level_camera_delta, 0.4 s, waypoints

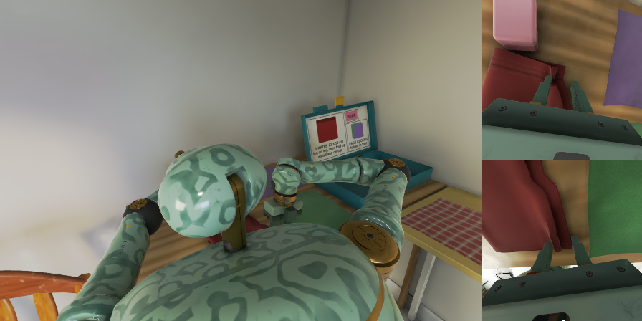R 81 512 575, -14 99 -7, 88 16 45, 38. L -98 509 784, -14 86 48, 91 -8 40, 38. Base. Camera 544, -3 40 92, 100 8 0

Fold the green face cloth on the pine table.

R515491512504500493504 L514490498503503496503 B500500500
